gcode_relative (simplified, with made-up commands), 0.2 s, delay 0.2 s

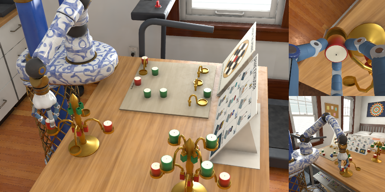R 121 -478 142, -1 0 -100, 97 23 -1, 32, tips 0 -25 146, 20 12 146, -20 11 146. Base. Camera 833 -1457 1050, -24 78 -58, 97 25 -6

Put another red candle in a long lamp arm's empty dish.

G91 G1 X-0.3 Y-0.3 Z-8.7 A0.0 B-0.7 C0.0 S17.1
